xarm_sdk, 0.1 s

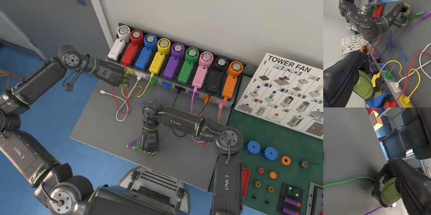R 284 95 -5, -13 24 -96, -87 -49 0, 0, tips 18 39 104, 19 54 105, 6 43 72, -10 40 64, -21 39 58. L 474 278 185, 46 -11 -88, 21 98 -1, 10, tips 17 -29 106, 18 -65 107, 6 -44 74, -10 -40 66, -22 -39 60. Base. Camera 176 1 951, 30 10 -95, 35 -94 1
right.set_servo_cartesian([283.5, 95.4, -4.7, 179.9, 15.7, -61.0])
right.set_gripper_position(0)
right.move_thumb(18.0, 39.3, 103.8)
right.move_index(19.3, 54.2, 104.6)
right.move_middle(6.5, 43.1, 71.6)
right.move_ring(-10.1, 40.1, 63.9)
right.move_little(-21.3, 39.1, 57.7)
left.set_servo_cartesian([474.3, 278.4, 184.6, -179.6, 28.4, 167.9])
left.set_gripper_position(89)
left.move_thumb(17.5, -29.1, 106.2)
left.move_index(17.6, -64.7, 107.4)
left.move_middle(6.4, -43.6, 74.4)
left.move_ring(-10.1, -40.2, 66.1)
left.move_little(-21.7, -38.9, 59.9)
base.move(0.0, 0.0, 0.0)

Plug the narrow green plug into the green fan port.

right.set_servo_cartesian([286.0, 95.8, -0.6, 180.2, 15.8, -60.8])
right.set_gripper_position(4)
right.move_thumb(18.9, 43.6, 102.1)
right.move_index(20.2, 49.7, 104.0)
right.move_middle(6.4, 43.1, 68.6)
right.move_ring(-10.1, 40.2, 60.9)
right.move_little(-20.1, 39.1, 56.1)
left.set_servo_cartesian([475.0, 278.2, 184.1, -179.6, 28.4, 167.9])
left.set_gripper_position(86)
left.move_thumb(17.5, -28.9, 106.3)
left.move_index(17.0, -64.7, 107.3)
left.move_middle(6.4, -43.6, 74.6)
left.move_ring(-9.7, -40.3, 65.4)
left.move_little(-21.5, -38.9, 59.9)
base.move(-0.2, 0.0, 0.0)
